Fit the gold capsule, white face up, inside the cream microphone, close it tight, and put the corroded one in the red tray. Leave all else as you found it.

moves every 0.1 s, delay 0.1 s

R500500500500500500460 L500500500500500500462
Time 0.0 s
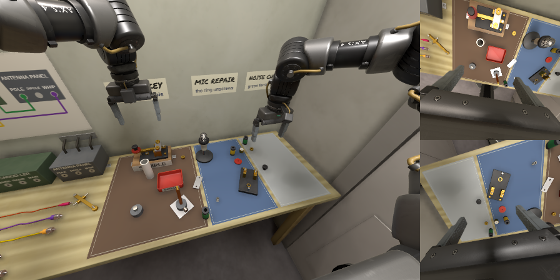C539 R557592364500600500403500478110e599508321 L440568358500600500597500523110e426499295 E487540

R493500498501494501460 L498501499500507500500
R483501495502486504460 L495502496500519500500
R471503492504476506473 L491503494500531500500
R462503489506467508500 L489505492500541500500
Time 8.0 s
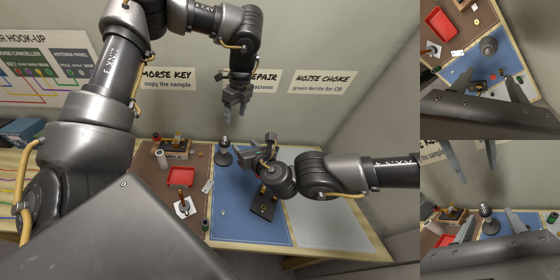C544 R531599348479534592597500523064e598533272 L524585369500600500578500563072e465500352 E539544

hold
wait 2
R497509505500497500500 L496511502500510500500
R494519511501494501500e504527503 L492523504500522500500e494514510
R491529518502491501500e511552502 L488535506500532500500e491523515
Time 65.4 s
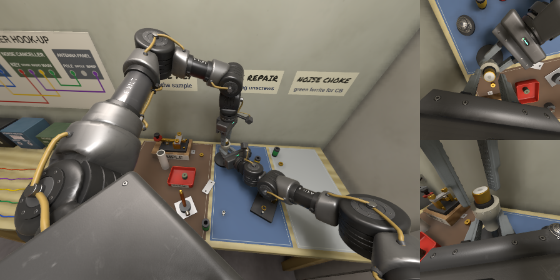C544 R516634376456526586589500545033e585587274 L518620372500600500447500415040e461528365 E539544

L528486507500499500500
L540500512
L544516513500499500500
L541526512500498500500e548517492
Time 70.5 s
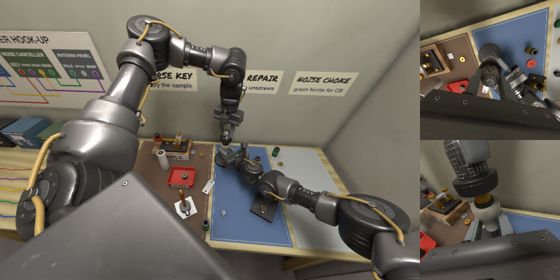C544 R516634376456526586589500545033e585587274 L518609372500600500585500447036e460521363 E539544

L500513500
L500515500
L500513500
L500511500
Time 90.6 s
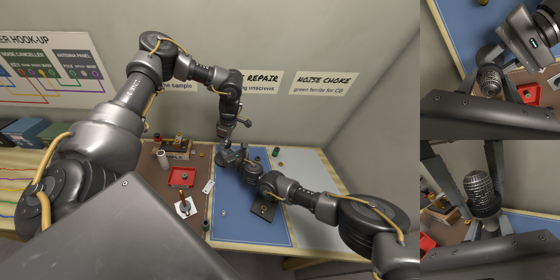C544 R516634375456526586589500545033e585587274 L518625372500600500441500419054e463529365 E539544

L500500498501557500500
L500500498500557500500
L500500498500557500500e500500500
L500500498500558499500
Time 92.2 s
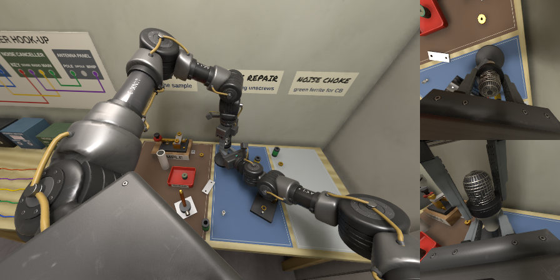C544 R516634376456526586589500545033e584587274 L518625372500600500567500575054e463529365 E539544

L499500500500556500500
L500500500500553500500e506489496
L499500500500540500500e508482493
L500500500500519500500
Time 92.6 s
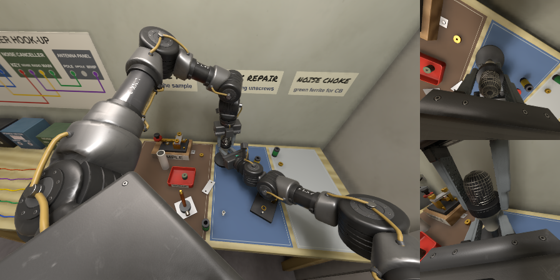C544 R516635376456526586589500545033e584587274 L518626372500600500600500506054e464526365 E539544

L500500500500505501500
hold
hold
L500500500500500500510
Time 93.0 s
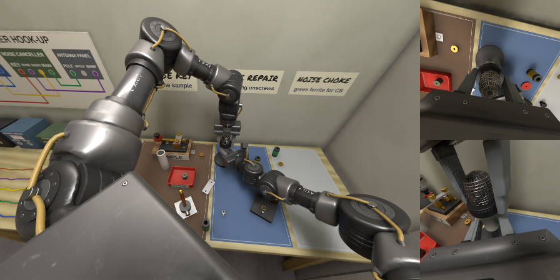C544 R516634376456526586589500545033e585587274 L518625372500600500599500489054e465523363 E539544

hold
hold
hold
L500500500500495500500
L500500500500475500500e496510504
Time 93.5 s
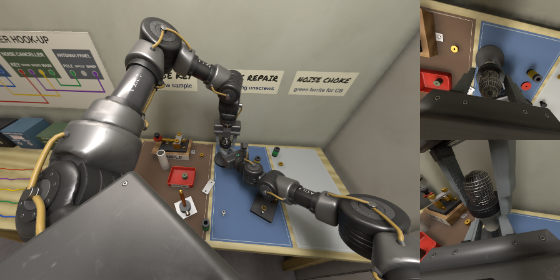C544 R516634376456526586589500545033e585587274 L518625372500600500599500489064e465523363 E539544

L500500500500456500500
L500500500500446500500
L500500500500443500500
L500500499500443500500
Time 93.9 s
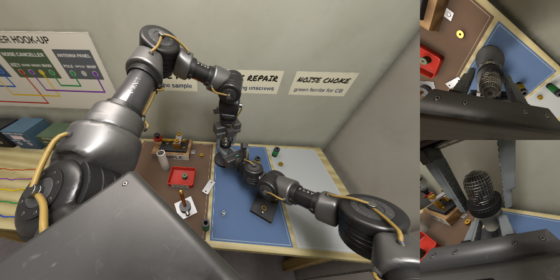C544 R516634375456526586589500545033e585587274 L518626372500600500596500530064e464527365 E539544

L500500499500444500500
L500500500500444500500
L500500500500444500500
L500500500500445500500e498504501
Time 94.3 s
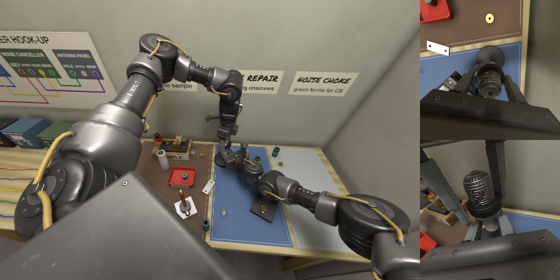C544 R516634375456526586589500545033e584587274 L518626372500600500535500594064e462531366 E539544

L500500500500444500500
L500499500500444500500
L500500500500449500500
L500500500500468500500
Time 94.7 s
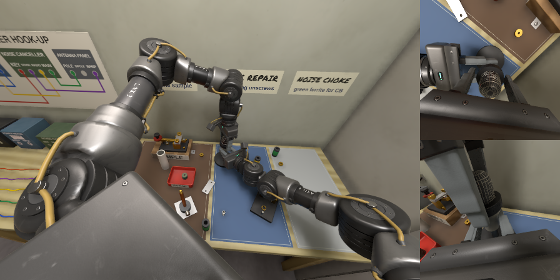C544 R516634376456526586589500545033e584587274 L518625372500600500458500591064e461534367 E539544

hold
L500500499500498500500
L500500499500500500460
L500500500500500500460
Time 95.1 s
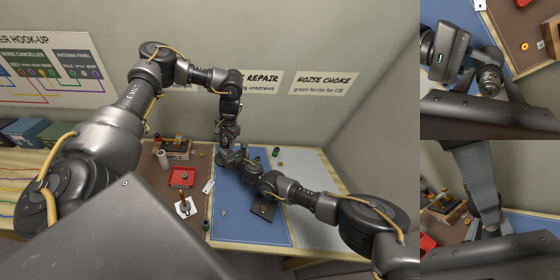C544 R516634376456526586589500545033e584587274 L518625372500600500434500575064e461535367 E539544

L500500500500500500460
L501500500500500500460
L501500500500504500490e501495499
L501500500500518500490
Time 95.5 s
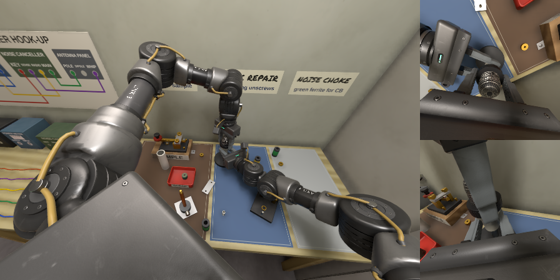C544 R516634376456526586589500545033e585587274 L518625372500600500434500575054e461535367 E539544

L501500500500533500490
L501500500500541500500
L501500499500541500500
L501500499500538500500
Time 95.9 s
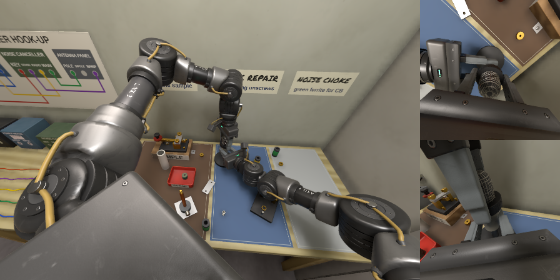C544 R516634376456526586589500545033e585587274 L518625372500600500467500594054e461533366 E539544

L501501499500537500500
L501501499500536500500
L501502499500536500500e503493498
L501502498500535500500
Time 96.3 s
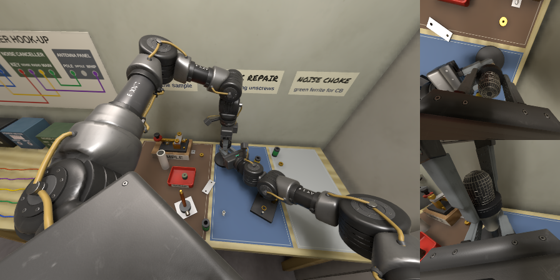C544 R516634376456526586589500545033e585587274 L517625372500600500519500598054e462531366 E539544

L501502498500535500500
L501503498500535500500
L501503498500532500500
L501503498500521500500
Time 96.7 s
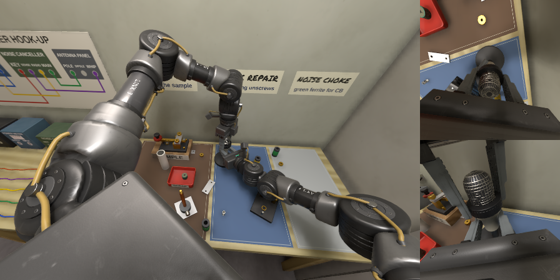C544 R516634375456526586589500545033e585587274 L518625372500600500564500577054e463529365 E539544

Le500504501
hold
hold
L500503498500502500500
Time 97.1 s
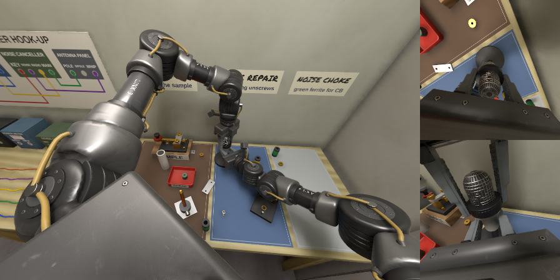C544 R516634376457526586590500544033e585587274 L518625372500600500576500565054e463529365 E539544

L500503498500506500500
L500503498500509500500
L500503498500509500500
hold
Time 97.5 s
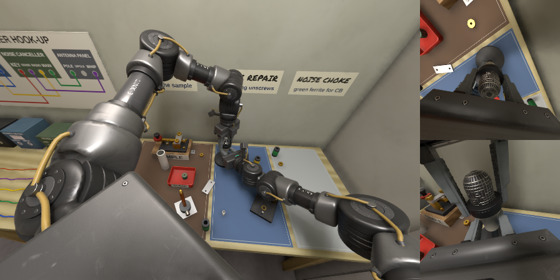C544 R516634376459526587591500543033e584587274 L518625373500600500577500563054e463529365 E539544

hold
R498499501500495500523 L499503498500506500518
hold
hold
hold
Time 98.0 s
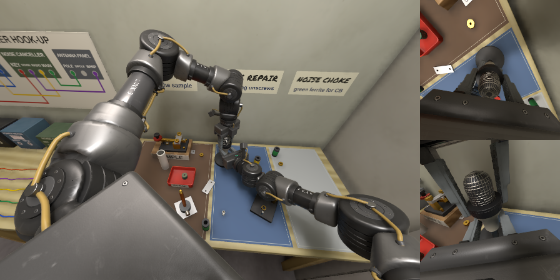C544 R516634376460526588591500542037e584587274 L518625372500600500578500562054e463529365 E539544

R501500498500498500508 L500498500500502500518
R505495490 L500488499
R510490480 L500477499
R515482471 L501464499
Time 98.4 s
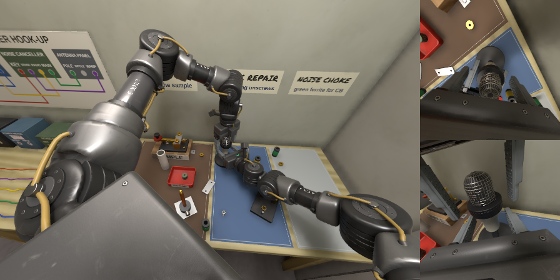C544 R517634374456526586589500545064e586586274 L518625372500600500581500559090e463528365 E539544

R517476467 L501456499
R516469469 L501453500
R513466474 L500455500
R509469482 L499463500
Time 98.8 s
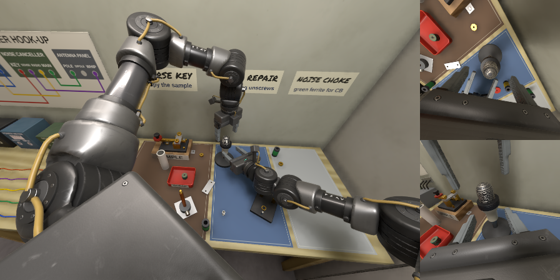C544 R523624362456526586589500545064e601579269 L518608372500600500581500558090e460519362 E539544

R506476487e515479495 L499473500
R503488493 L500487500
R501496498
L500500500
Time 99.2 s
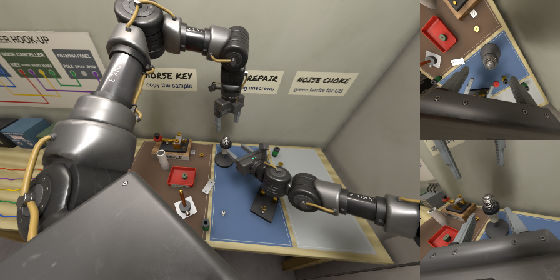C544 R526615356456526586589500545064e608571266 L518596372500600500581500558090e459512360 E539544

hold
hold
hold
L500500500
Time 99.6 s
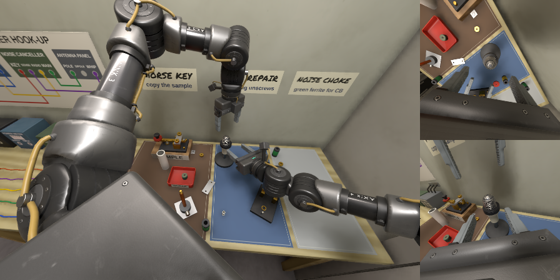C544 R526615356456526586589500545064e608571266 L518596372500600500581500558090e459512360 E539544

hold
hold
hold
hold
hold
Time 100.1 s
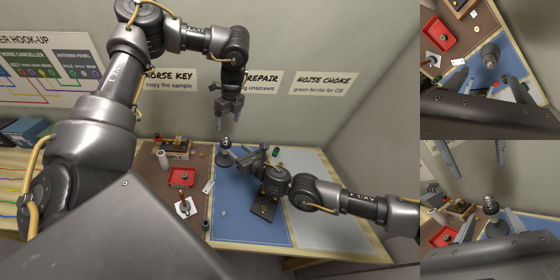C544 R526615356456526586589500545064e608571266 L518596372500600500581500558090e459512359 E539544

hold
hold
hold
hold
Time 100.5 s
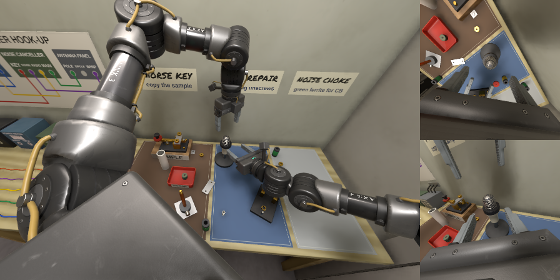C544 R526615356456526586589500545064e608571266 L518596372500600500581500558090e459512360 E539544

hold
hold
hold
hold
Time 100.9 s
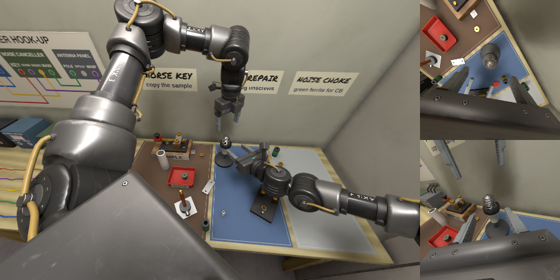C544 R526615356456526586589500545064e608571266 L518596372500600500581500558090e459512360 E539544

done
